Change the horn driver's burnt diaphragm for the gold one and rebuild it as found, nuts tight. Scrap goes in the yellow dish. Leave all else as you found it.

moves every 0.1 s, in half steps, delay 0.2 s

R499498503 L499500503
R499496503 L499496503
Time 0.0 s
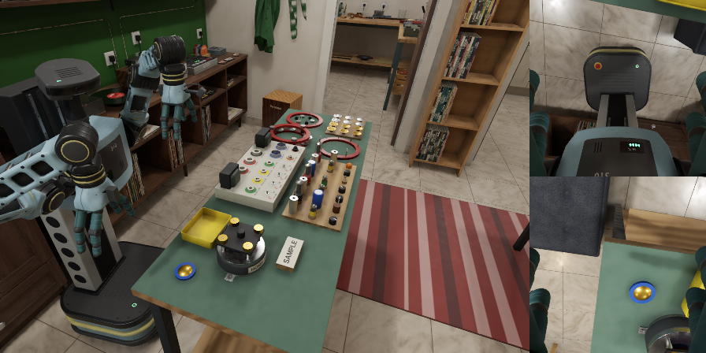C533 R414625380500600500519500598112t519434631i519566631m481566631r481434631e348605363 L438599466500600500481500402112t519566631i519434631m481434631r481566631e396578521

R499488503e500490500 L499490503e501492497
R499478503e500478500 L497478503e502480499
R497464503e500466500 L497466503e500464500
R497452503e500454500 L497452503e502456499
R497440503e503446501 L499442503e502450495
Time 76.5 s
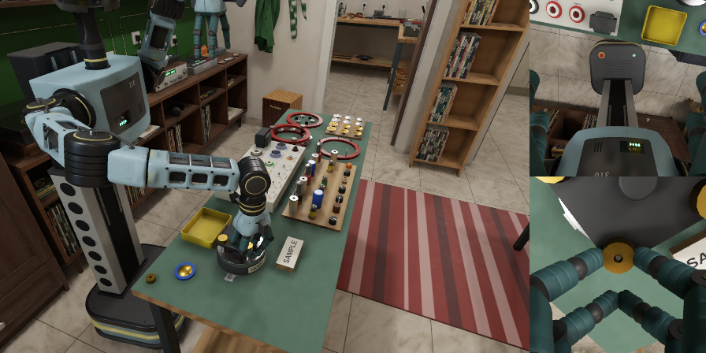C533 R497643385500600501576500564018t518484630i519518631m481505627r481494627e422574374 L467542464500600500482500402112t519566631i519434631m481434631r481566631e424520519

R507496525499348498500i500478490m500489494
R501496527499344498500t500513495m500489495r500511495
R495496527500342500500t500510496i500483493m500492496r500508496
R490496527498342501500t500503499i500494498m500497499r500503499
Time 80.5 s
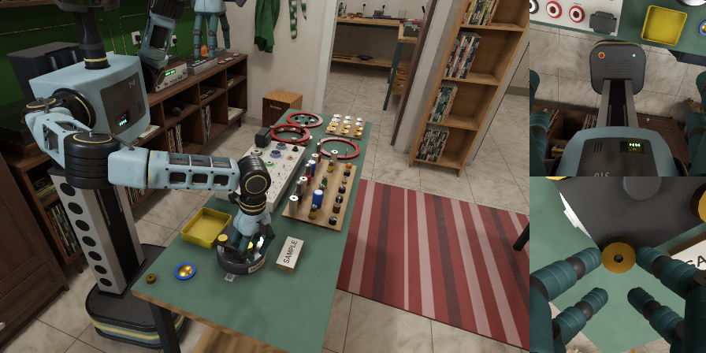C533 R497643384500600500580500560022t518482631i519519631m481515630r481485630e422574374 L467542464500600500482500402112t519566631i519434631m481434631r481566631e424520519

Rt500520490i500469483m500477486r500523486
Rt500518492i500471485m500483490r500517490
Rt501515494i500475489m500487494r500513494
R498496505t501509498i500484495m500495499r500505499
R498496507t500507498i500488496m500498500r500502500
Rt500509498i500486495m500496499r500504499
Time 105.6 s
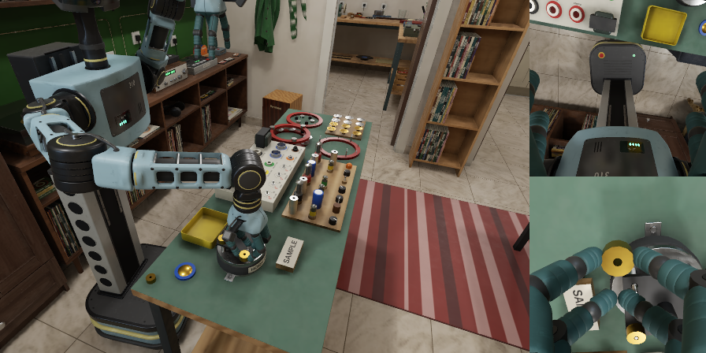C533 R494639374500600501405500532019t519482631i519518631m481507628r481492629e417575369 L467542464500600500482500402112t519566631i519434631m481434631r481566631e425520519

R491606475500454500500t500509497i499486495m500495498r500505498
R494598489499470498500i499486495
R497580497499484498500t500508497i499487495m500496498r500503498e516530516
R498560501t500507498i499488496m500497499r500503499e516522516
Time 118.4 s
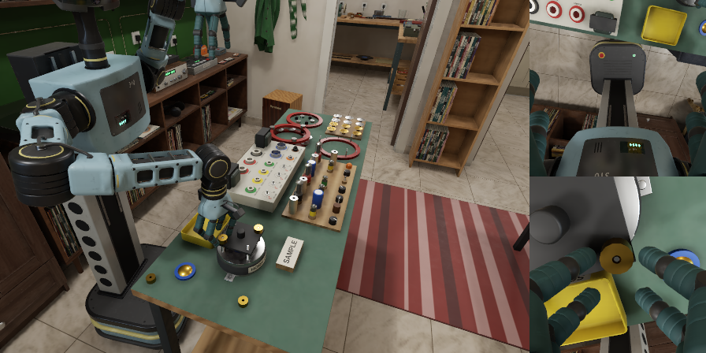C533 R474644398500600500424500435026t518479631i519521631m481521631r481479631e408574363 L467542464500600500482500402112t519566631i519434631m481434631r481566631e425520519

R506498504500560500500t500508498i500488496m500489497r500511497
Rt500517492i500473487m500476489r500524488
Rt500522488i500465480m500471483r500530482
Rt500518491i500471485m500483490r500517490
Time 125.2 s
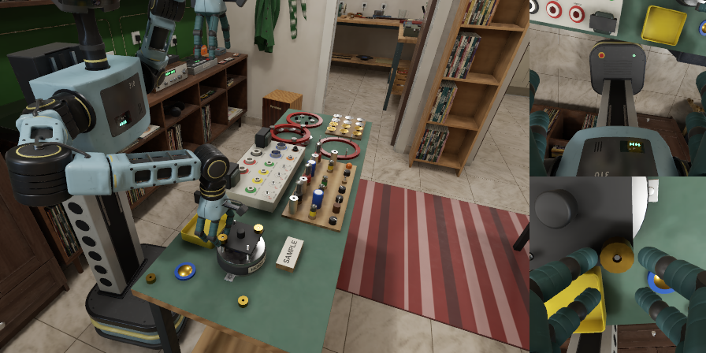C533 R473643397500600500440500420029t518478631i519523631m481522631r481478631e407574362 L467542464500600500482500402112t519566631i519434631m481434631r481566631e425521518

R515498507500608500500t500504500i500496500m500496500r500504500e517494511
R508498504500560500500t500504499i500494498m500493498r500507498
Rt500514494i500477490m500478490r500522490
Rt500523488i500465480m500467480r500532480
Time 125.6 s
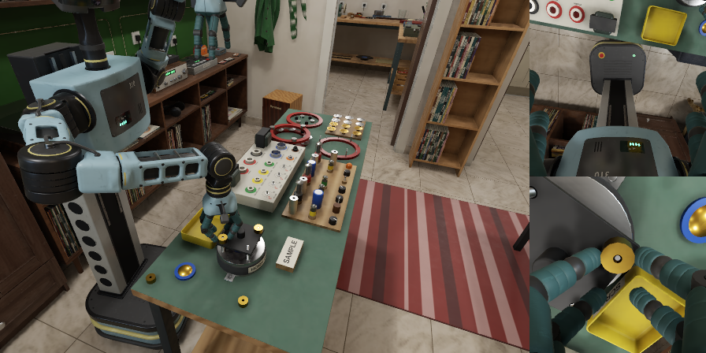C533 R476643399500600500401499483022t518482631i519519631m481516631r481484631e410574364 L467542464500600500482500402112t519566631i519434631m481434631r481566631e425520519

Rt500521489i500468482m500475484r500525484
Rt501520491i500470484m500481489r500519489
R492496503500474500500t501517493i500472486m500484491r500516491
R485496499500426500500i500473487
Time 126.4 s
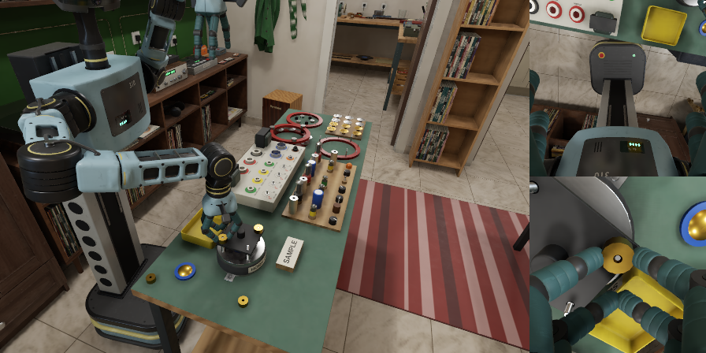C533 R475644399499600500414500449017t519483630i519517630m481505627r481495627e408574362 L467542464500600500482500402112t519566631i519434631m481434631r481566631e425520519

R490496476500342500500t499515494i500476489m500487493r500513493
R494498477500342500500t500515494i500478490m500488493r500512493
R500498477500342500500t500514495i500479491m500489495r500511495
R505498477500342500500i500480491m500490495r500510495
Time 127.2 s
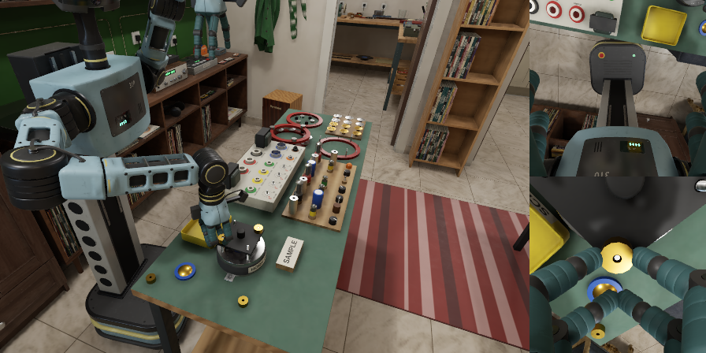C533 R474643391500600501568500426018t519483630i519517630m481506627r481494627e405576361 L467542464500600500482500402112t519566631i519434631m481434631r481566631e425520518

R514498497499396498500t500498500i500502500m500502500r500498500
R500498500499490498500t500496500i500504500m500504500r500496500
R485498505498580501500t500495500i500504500m500504500r500496500
R478498510500634500500m500505500r500495500
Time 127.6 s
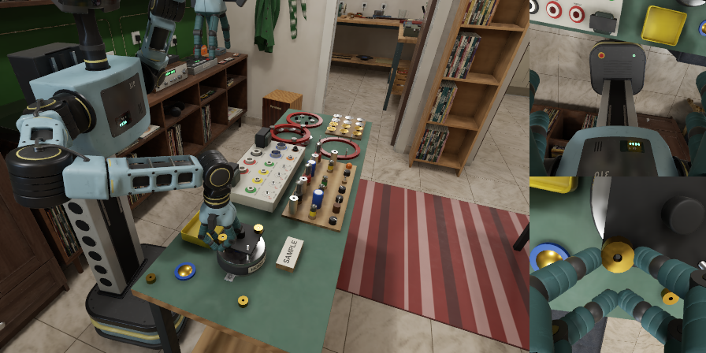C533 R477643390500600501600500493022t519481630i519519631m481507628r481492628e406575361 L467542464500600500482500402112t519566631i519434631m481434631r481566631e425521518

R476498517500652500500t500499500i500501500m500510502r500490502e492494496
R479498520500656500500i500501500m500510502r500490502 Le503496501
R485498524500658500500m500509502r500491502
R490498525500658500500t500500501m500506502r500494502
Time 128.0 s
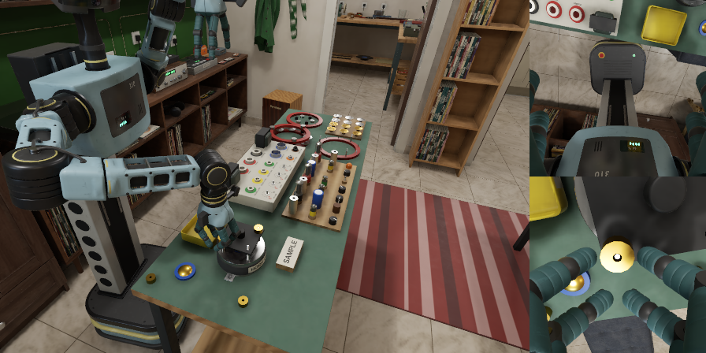C533 R474643391500600500573500431029t519477631i519522631m481515629r481485629e404575360 L467542464500600500482500402112t519566631i519434631m481434631r481566631e425521518

R495498527500658500500
R499498528500658500500
R505498526500658500500
R510498524500658500500m500501500r500499500
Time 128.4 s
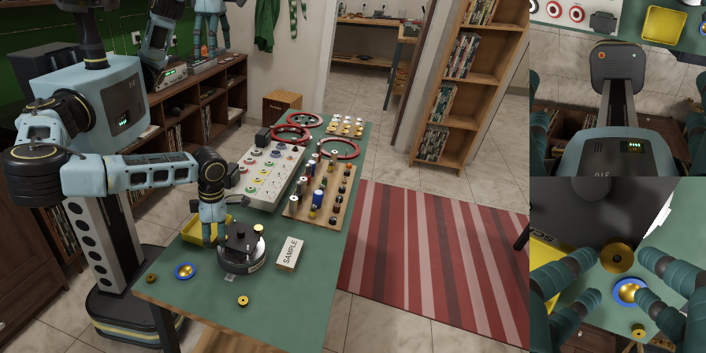C533 R472643395500600500492500400029t519477631i519523631m481522631r481478631e405574361 L467542464500600500482500402112t519566631i519434631m481434631r481566631e425520519

R515498520500658500500t500506500i500495500m500495500r500505500e522496514
R519498517499658498500e522494514
R517498511499632498500t500506500i500495500m500495500r500505500e519496512
R511498507500584500500t500502499i500499499m500499499r500501499e517498511
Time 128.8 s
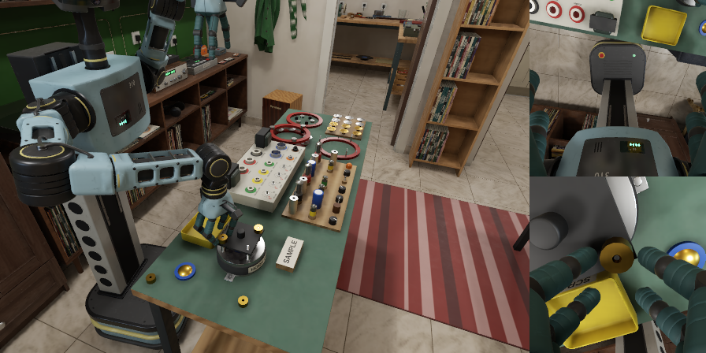C533 R474643398500600500418500443025t519480632i519521631m481520631r481479631e409574363 L467542464500600500482500402112t519566631i519434631m481434631r481566631e425520519

R503500503500538500500t500509496i500488496m500489496r500511496
Rt500516493i500478491m500480491r500520491
Rt500519492i500473487m500475488r500524488
Rm500483491r500517491
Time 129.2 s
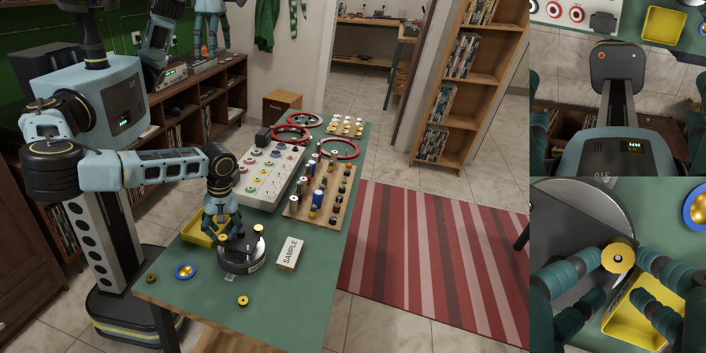C533 R476643399500600500401500488020t518483631i519518631m481513629r481487629e410574364 L467542464500600500482500402112t519566631i519434631m481434631r481566631e425521518

R496496501500492500500i500475489m500488494r500512494
R489496500500452500500t500517493i500477490m500490495r500510495
R482496498500404500500t500516494i500478491m500491496r500509496
R478496491500364500500t500515494i500479491
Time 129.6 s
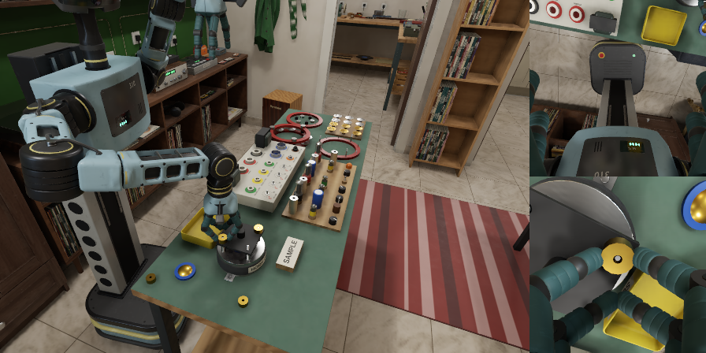C533 R476643399500600500401500486018t518483631i519517630m481505626r481494626e410574364 L467542464500600500482500402112t519566631i519434631m481434631r481566631e425521518

R478496486500348500500i500480492m500492497r500508497
R481496481500344500500t500514495i500481492m500493497r500507497e481496490
R486498479499344498500t500513495m500494497r500506497
R492498477499342498500i500483493m500495497r500505497
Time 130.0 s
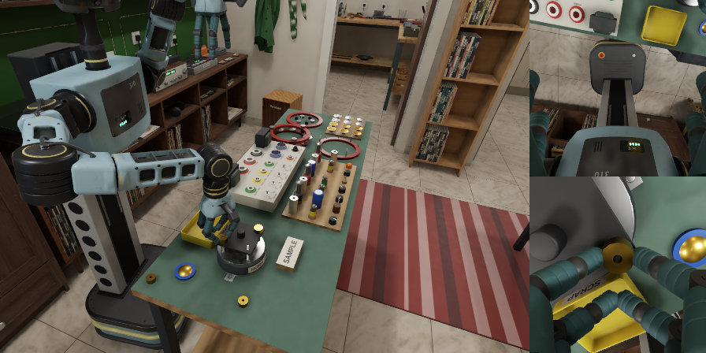C533 R473643398500600500435500424018t519483631i519517631m481506627r481494627e407575362 L467542464500600500482500402112t519566631i519434631m481434631r481566631e425520518

R498498475499342498500t500512496i500484494m500495498r500505498
R502496476498342501500m500496498r500504498
R509496478498342501500
R512496481498342501500t500511496i500485494e508500504
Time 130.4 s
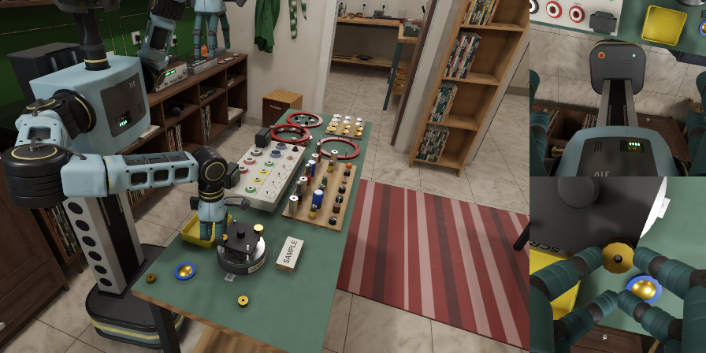C533 R472643394500600501518500402018t519483631i519517631m481506627r481494627e404575360 L467542464500600500482500402112t519566631i519434631m481434631r481566631e425521518

R518498485500342500500t500508497i500489496m500497499r500503499e511496507
R520498491500342500500t500503499i500496499m500499500r500501500 Le502498499
R520498495500358500500t500499500i500501500m500501500r500499500
R508496499500442500500t500497500i500503500m500503500r500497500
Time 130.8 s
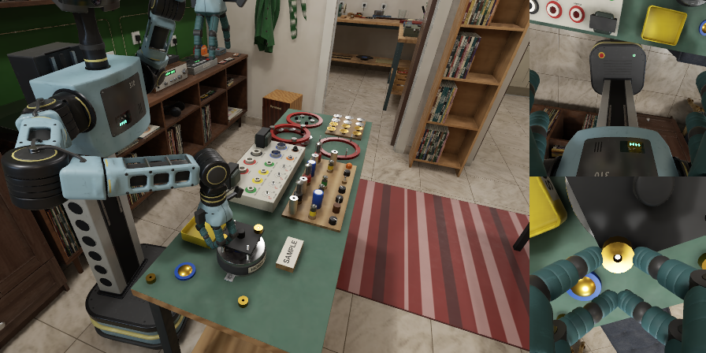C533 R475643390500600500588500452019t519483631i519518631m481506627r481493627e406575361 L467542464500600500482500402112t519566631i519434631m481434631r481566631e425520518

R493498505500538500500t500495500i500505500m500505500r500495500
R479498507499614498500t500494500i500506500m500511502r500490502
R475498513499646498500t499497500i500502500m500512503r500489503
R476498517499654498500m500510503r500490503
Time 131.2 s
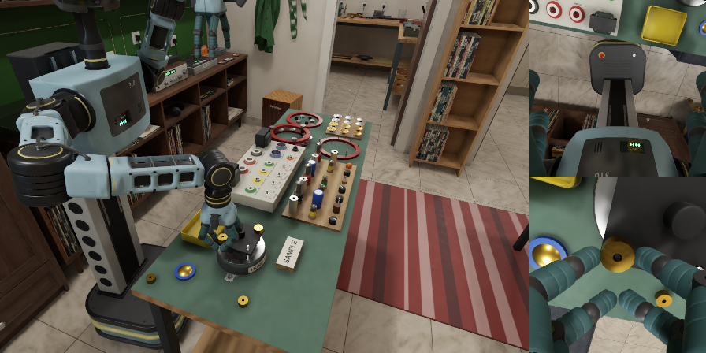C533 R476643390500600500597500477027t519479631i519522631m481510628r481490627e406575361 L467542464500600500482500402112t519566631i519434631m481434631r481566631e425520519

R482498521500656500500m500507502
R488498525500658500500r500496501e503498501
R492500526500658500500e508492506
R497498527500658500500
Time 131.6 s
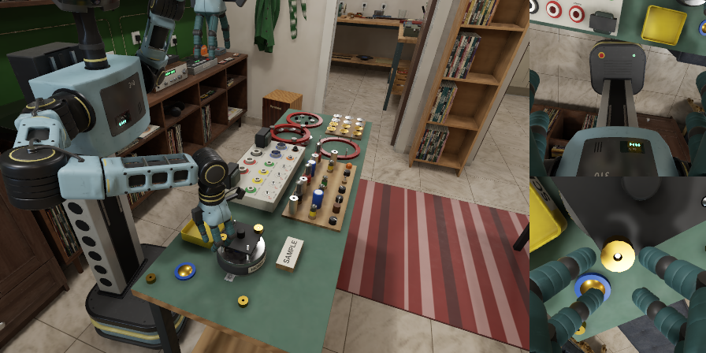C533 R473643392500600500546500411031t518476631i519523631m481521631r481479631e404575360 L467542464500600500482500402112t519566631i519434631m481434631r481566631e425520519

R503498527500658500500
R509496525500658500500r500499500
R514498523499658498500t500505500i500496500m500495500r500504500
R517500519499658498500e524496515
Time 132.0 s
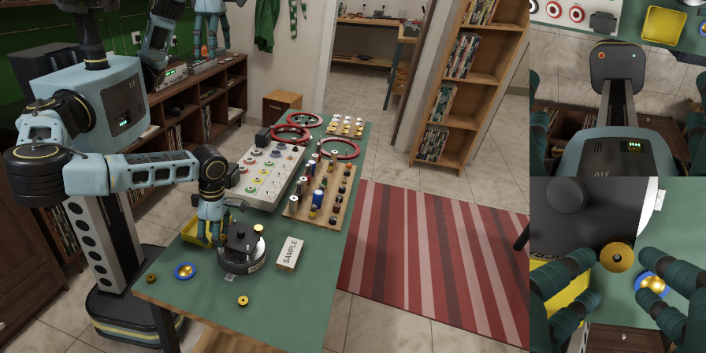C533 R473643396500600500460500408030t518477631i519523631m481522631r481478631e406574362 L467542464500600500482500402112t519566631i519434631m481434631r481566631e425521518

R520500514499650498500t500505500i500496500m500495500r500504500
R514498510500608500500t500504500i500496500m500496500r500504500
R506498506500560500500t500505498i500493498m500493498r500507498
R501498502t500515494i500477490m500478490r500522491
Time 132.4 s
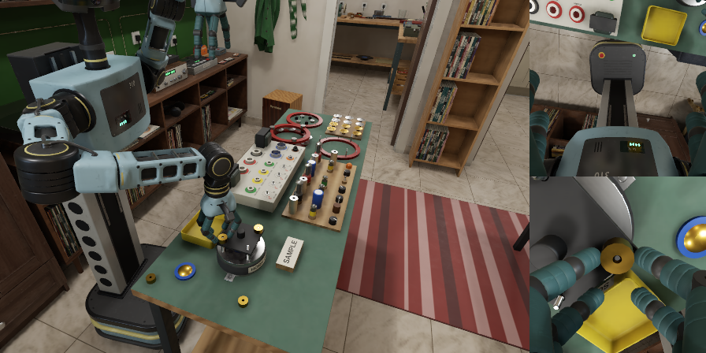C533 R476643399500600500404500471023t518481631i519520631m481518631r481481631e410574364 L467542464500600500482500402112t519566631i519434631m481434631r481566631e425520519

Rt500524488i500465480m500468480r500532481
Rt500522489i500468482m500475484r500525485
Rt501521491i500470485m500482490r500518490
R494496500500474500500t501518493i500473487m500485493r500515493
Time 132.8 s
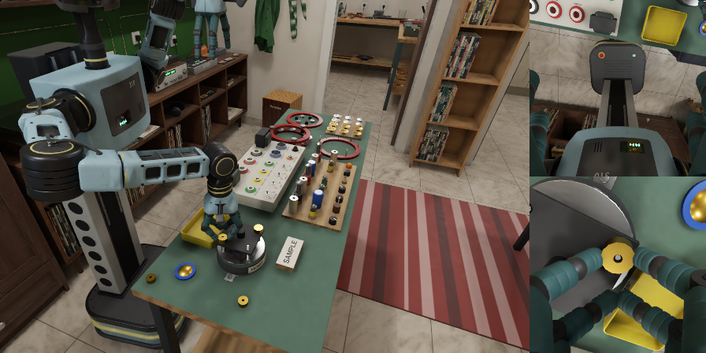C533 R476643399500600500401500488018t518483630i519517630m481505626r481494626e410574364 L467542464500600500482500402112t519566631i519434631m481434631r481566631e425520519

R485496499500426500500m500486493r500514493
R479496495500382500500t500517493i500475488m500487493r500513493
R477496489500354500500t500515494i500477490m500489494r500511494
R480496484500346500500t500514495i500479491m500490495r500510495e481496490
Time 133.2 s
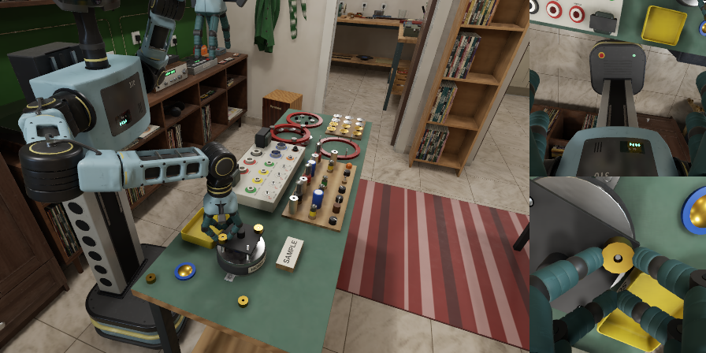C533 R475643399500600500406500467018t519483630i519517630m481505627r481494627e409574363 L467542464500600500482500402112t519566631i519434631m481434631r481566631e425520519

R485496480500342500500i500480492m500491496r500509496
R490498476500342500500t500513495m500492496r500508496
R496498476499342498500t500513496i500481493m500493497r500507497
R500498477499342498500t500512496i500482493m500494497r500506497
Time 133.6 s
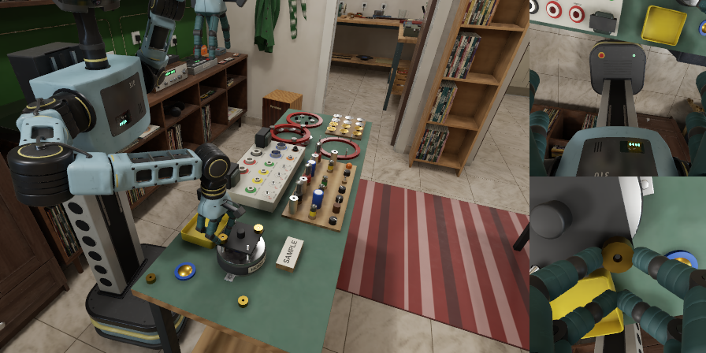C533 R473643396500600500464500407018t519483630i519517630m481505627r481494627e406574361 L467542464500600500482500402112t519566631i519434631m481434631r481566631e425520518

R507498476500342500500i500483493
R512498479498342501500t500511496i500484494m500495498r500505498e505500502
R516498484498344501500i501485495m500496498r500504498e510500505
R519498489500342500500t500505499i500493498m500498499r500502499e513496508
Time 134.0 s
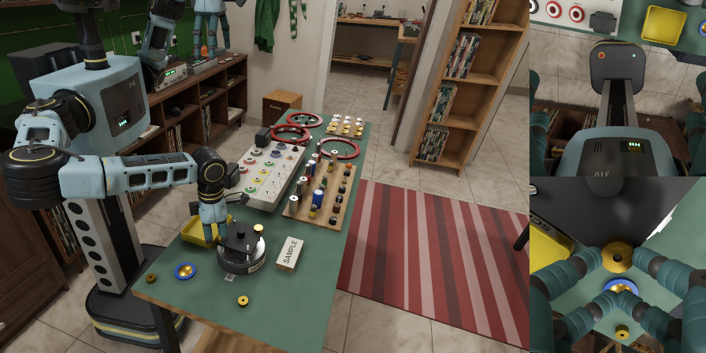C533 R473643392500600500550500413019t519483631i519517631m481505627r481493628e404575360 L467542464500600500482500402112t519566631i519434631m481434631r481566631e425520518

R523498492500342500500t500501500i500499500m500499500r500501500
R514498497500396500500t500498500i500502500m500502500r500498500
R501498502500490500500t500496500i500504500m500504500r500496500
R485498505500580500500t500494500i500505500m500511501r500490501
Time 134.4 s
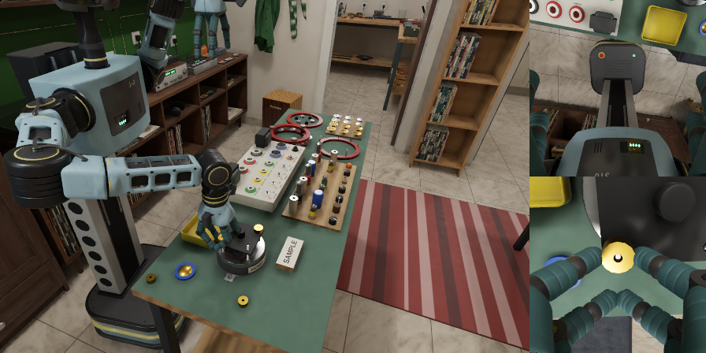C533 R476643390500600501599500483021t519482631i519519631m481506628r481493628e406575361 L467542464500600500482500402112t519566631i519434631m481434631r481566631e425520519

R478498510500634500500i500505500m500512502r500489502
R476498515499652498500t500499500i500502500m500511503r500490503e490494495
R479498520500656500500m500508502r500493502
R483498525500658500500i500499500
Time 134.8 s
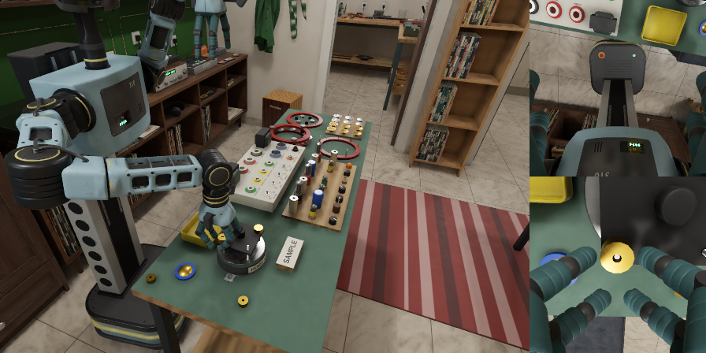C533 R475643390500600501586500449032t519476631i519524631m481516629r481483629e405575361 L467542464500600500482500402112t519566631i519434631m481434631r481566631e425520519

R490498525500658500500
R495498527500658500500r500498500
R501498527500658500500
R505498528500658500500e516494509
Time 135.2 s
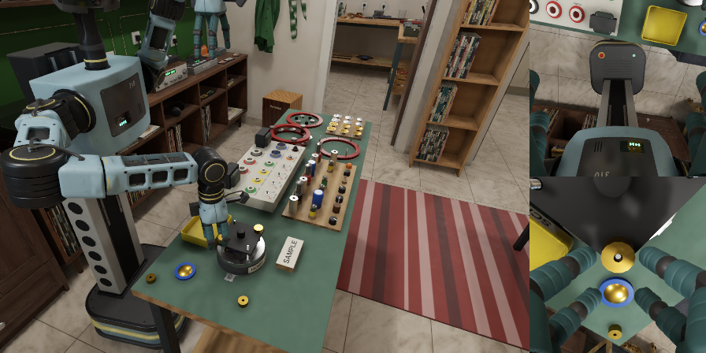C533 R472643394500600500514500401030t519477631i519523631m481522631r481478631e405575361 L467542464500600500482500402112t519566631i519434631m481434631r481566631e425520518

R510498524500658500500e524492515
R515498520500658500500t500505500i500495500m500496500r500504500
R519498517500658500500
R517498511500632500500t500505500i500495500m500496500r500504500
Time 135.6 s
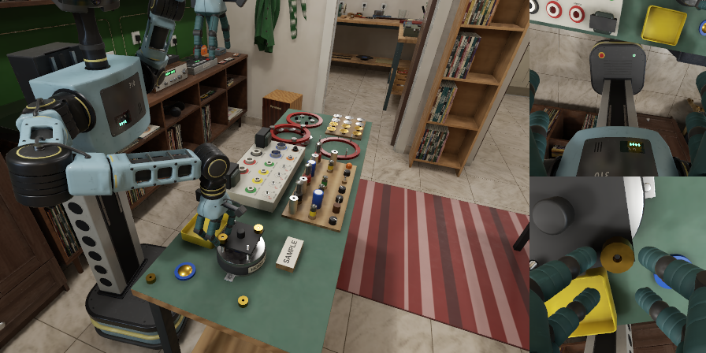C533 R474643398500600500432500427030t519477631i519523631m481522631r481477631e408574362 L467542464500600500482500402112t519566631i519434631m481434631r481566631e425520518

R511500507500584500500t500504500i500495500m500496500r500504500
Rt500505498i500492497m500493498r500507498
Rt500516493i500476489m500478490r500522490
Rt500523488i500465480m500469482r500532482
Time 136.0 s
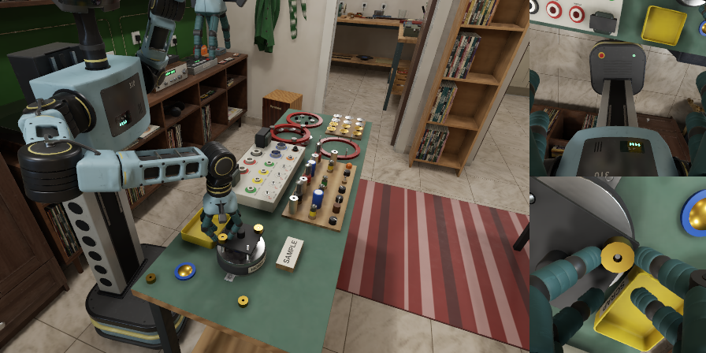C533 R476643399500600500401500486021t519482632i519519632m481517631r481482631e410574364 L467542464500600500482500402112t519566631i519434631m481434631r481566631e425520518

Rt500520490i500469483m500478487r500522487
R496498501499492498500t500516493i500474487m500488494r500512494
R489496500499450498500t500515494i500475488m500490495r500510495
R482496496500402500500i500476488r500509495
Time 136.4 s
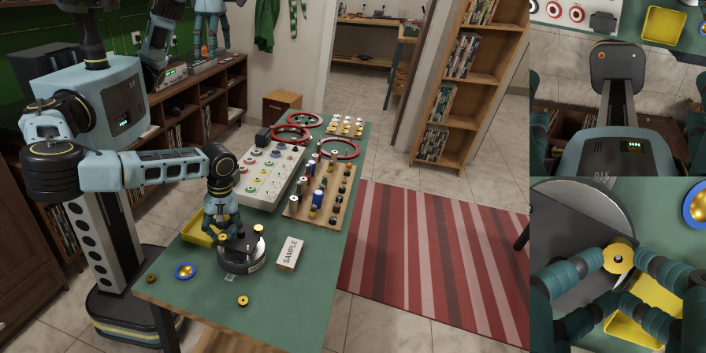C533 R477643399500600500401500488017t519484630i519517631m481505626r481495626e410574364 L467542464500600500482500402112t519566631i519434631m481434631r481566631e425520518

R478496491498364501500t500514494i500476489m500491495r500509495e483500489
R478496486498348501500i500477490m500491496r500508496e484496491
R481496483500344500500t500514495i500478490m500492496e481494490
R486498479500344500500
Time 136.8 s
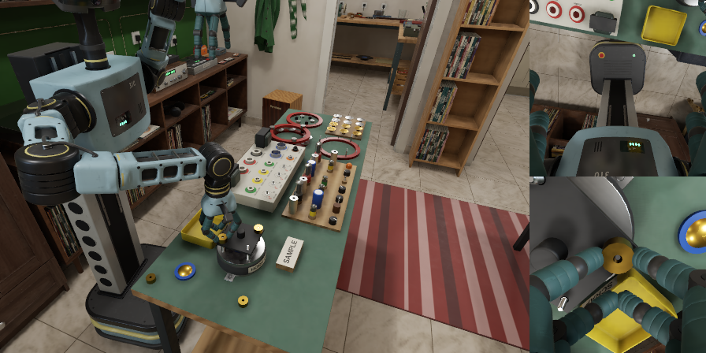C533 R474643398500600500420500440017t519483630i519517631m481506626r481494626e408574362 L467542464500600500482500402112t519566631i519434631m481434631r481566631e425520519

R492496477500342500500
R498498475500342500500
R502498476500342500500
R509498478500342500500t499513495i500480491m500493497r500507497
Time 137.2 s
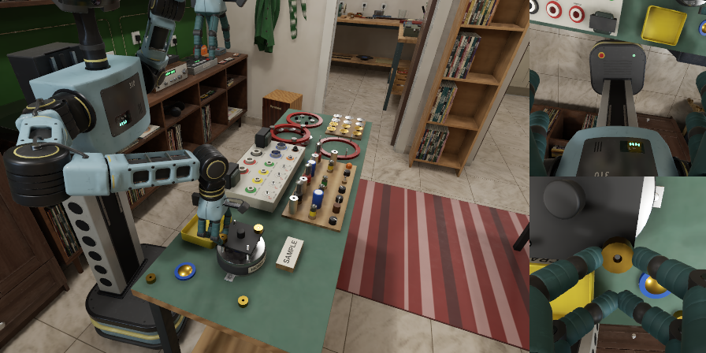C533 R472643395500600500496500400018t519483630i519517631m481506626r481494626e405575361 L467542464500600500482500402112t519566631i519434631m481434631r481566631e425520518

R512498481500342500500e508500504
R518498485500342500500t500510497i500485494m500495498r500505498e511494507
R520498491499342498500t500503499i500495498m500498499r500502499
R520498495499358498500t500499500i500501500m500501500r500499500
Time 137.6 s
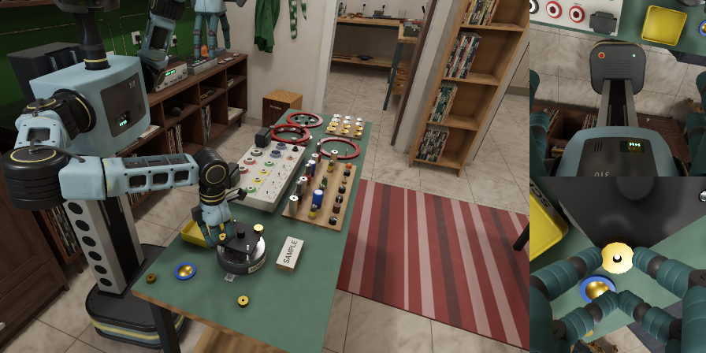C533 R474643391500600501575501434018t519483630i519517631m481506627r481494627e405575361 L467542464500600500482500402112t519566631i519434631m481434631r481566631e425520519

R506498500499442498500t500497500i500503500m500503500r500497500
R492498503500538500500t500495500i500504500m500505500r500496500
R480498509500614500500m500504500
R477498512500646500500t500498500m500507501r500494501
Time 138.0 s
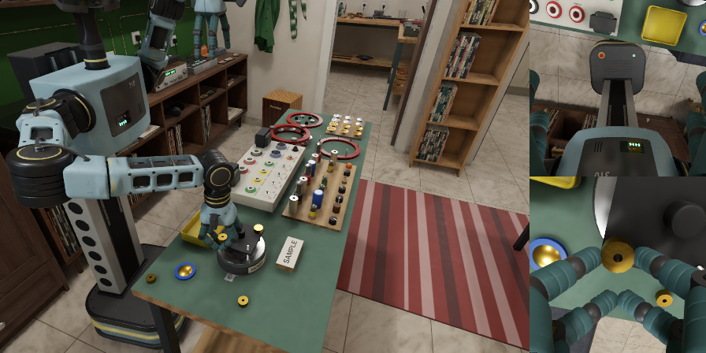C533 R477643390500600501600500491023t519481631i519520631m481508627r481492627e406575361 L467542464500600500482500402112t519566631i519434631m481434631r481566631e425520518

R478498516500654500500m500509503r500491503e492494496
R482498521500656500500i500501500m500509503r500490503
R487498524500658500500m500507503r500492503
R491498529500658500500t500499500m500505502r500495502
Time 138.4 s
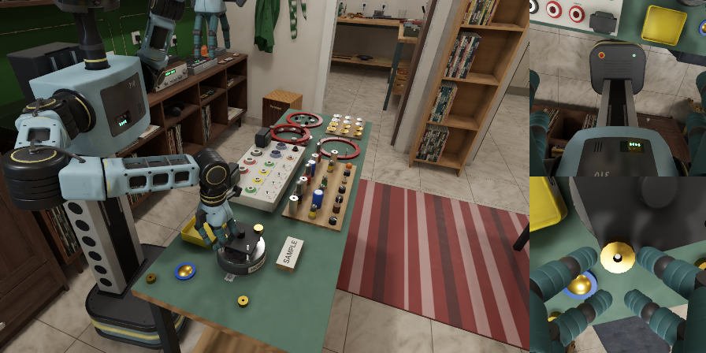C533 R473643391500600500564500424028t519478631i519522631m481516629r481485629e404575360 L467542464500600500482500402112t519566631i519434631m481434631r481566631e425520519

R497498529500658500500r500497501
R503498527500658500500e516496509
R509498525500658500500m500502500e522490514
R512498521500658500500t500504500i500496500m500495500r500504500
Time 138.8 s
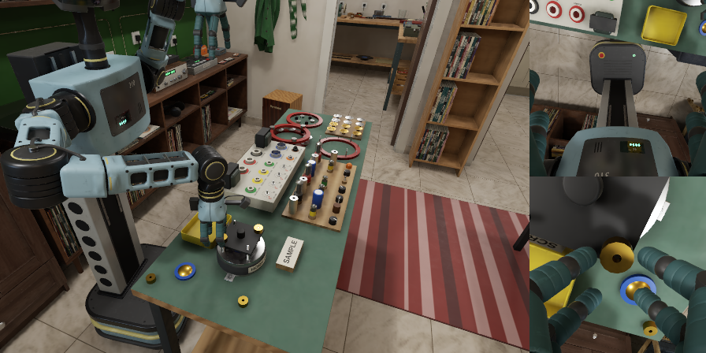C533 R472643396500600500481500402030t519477631i519523631m481522631r481478631e406575361 L467542464500600500482500402112t519566631i519434631m481434631r481566631e425520519

R517498519500658500500m500495500
R520498514500650500500t500504500i500496500r500504500
R514498510500608500500t500504500i500496500m500496500r500504500
R506498506499560498500t499500500i500499500m500499500r500501500
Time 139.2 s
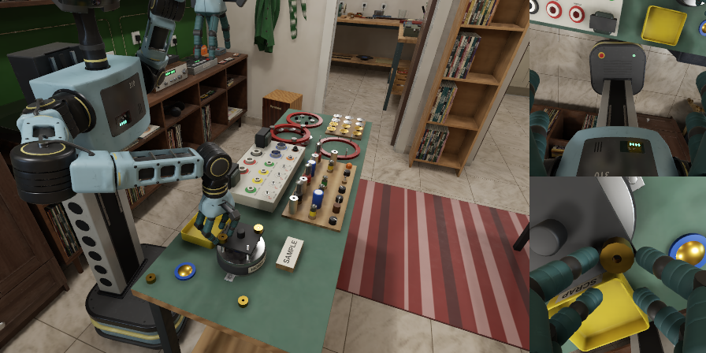C533 R475643399500600500412500453024t519480631i519520631m481518631r481481631e409574363 L467542464500600500482500402112t519566631i519434631m481434631r481566631e425520518

Rt500511496i500481493m500482493r500517493
Rt500522490i500466482m500468482r500531483
Rt500526487i500462476m500466477r500534478
Rt500522489i500467480m500479486r500522486
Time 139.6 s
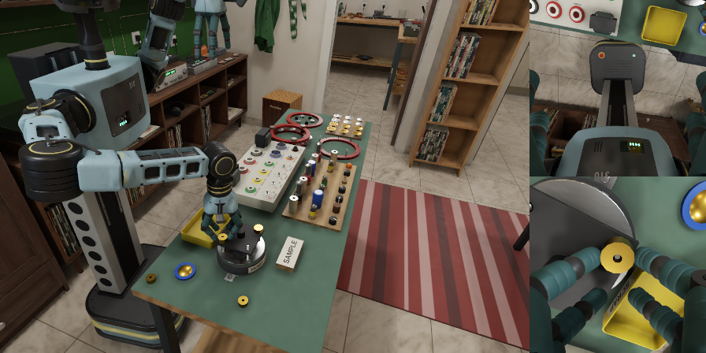C533 R476643399500600500401500488019t519482630i519517631m481509628r481491628e410574364 L467542464500600500482500402112t519566631i519434631m481434631r481566631e425520518

R494496500500474500500t500521491i500469483m500481489r500519489
R487496498500426500500t500519492i500471485m500483490r500517490
R481496494500382500500t500518493i500472486m500484491r500517491
R479498488498354501500i500473487m500485492r500516492e484496491
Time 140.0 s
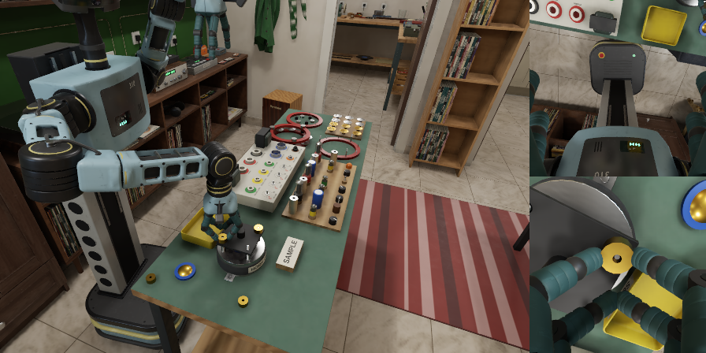C533 R476643399500600500402500482017t519483630i519516630m481505627r481494626e409574363 L467542464500600500482500402112t519566631i519434631m481434631r481566631e425520518

R481498483498344501500t500517493i500474487r500515492
R485498480498342501500t500517494i500475488m500486493r500514493
R490498478500342500500t500516494i500476489m500487493r500512493
R496498476500342500500t500515495i500477490m500488494r500512494
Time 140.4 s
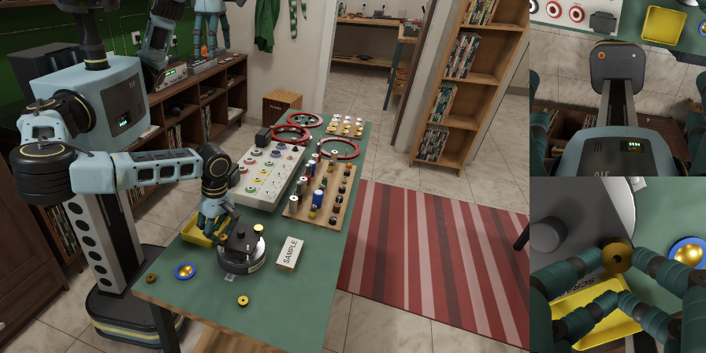C533 R473643397500600500444500417018t519483630i519516631m481505627r481494627e406574362 L467542464500600500482500402112t519566631i519434631m481434631r481566631e425521518

R500498477500342500500t500514495i500478490m500489494r500510495
R505498479500342500500t500513495i500479491m500490495r500509495e500498500
R510498481500342500500i500481492m500492496r500508496
R516498484500342500500t500512496
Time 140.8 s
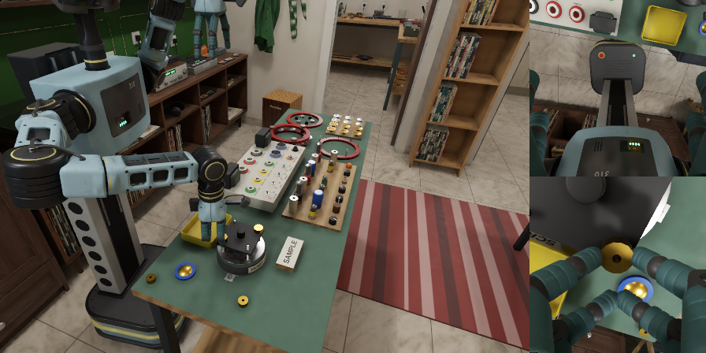C533 R472643393500600500529500404018t519482630i519516631m481505627r481494627e404575360 L467542464500600500482500402112t519566631i519434631m481434631r481566631e425521518

R519498487498342501500t500506498i500490496m500496498r500504498
R521498493498342501500t500499500i500499500m500499500r500501500
Rt500498500i500502500m500502500r500498500
R501498502500480500500t500496500i500504500m500504500r500496500
